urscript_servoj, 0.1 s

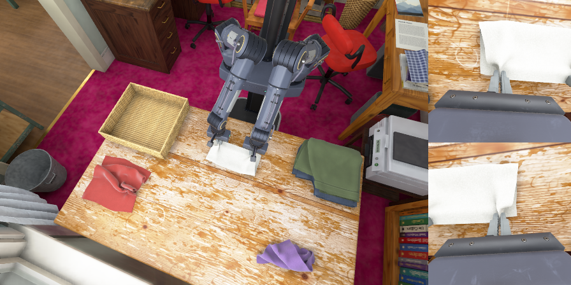R joints -39 73 -49 92 48 41 -22, 501 -105 819, 0 4 -100, -3 -100 -4, 4. L joints -32 67 -30 88 18 35 0, 507 73 820, 0 -3 -100, -3 -100 3, 4. Torso joints 564. Base. Camera 935 57 1837, -38 -17 -91, -33 94 -4
servoj([-0.6881, 1.2751, -0.8504, 1.6032, 0.8383, 0.7092, -0.3801]) # right
rq_move(245) # right
servoj([-0.5503, 1.1714, -0.5310, 1.5377, 0.3229, 0.6137, -0.0062]) # left
rq_move(246) # left
set_torso([0.564])
set_base([0.000, 0.000, 0.0000])

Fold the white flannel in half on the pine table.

servoj([-0.6860, 1.2820, -0.8321, 1.6249, 0.8533, 0.6783, -0.3851]) # right
rq_move(255) # right
servoj([-0.5443, 1.1798, -0.5211, 1.5587, 0.3225, 0.5818, -0.0181]) # left
rq_move(255) # left
set_base([0.000, 0.000, -0.0003])
